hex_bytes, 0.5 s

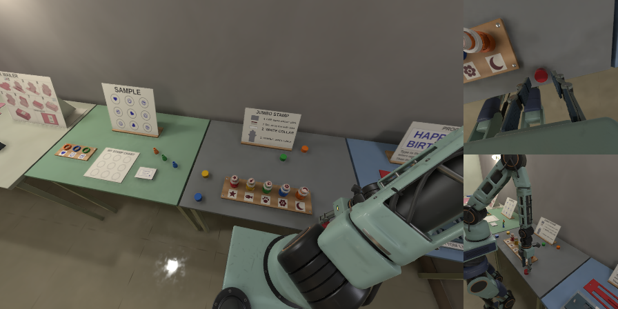R 408 712 169, 0 100 1, 98 0 -19, 53. Base. Camera 772, 0 81 58, 100 0 0

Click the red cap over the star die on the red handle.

7F78009018008008009E9800800800
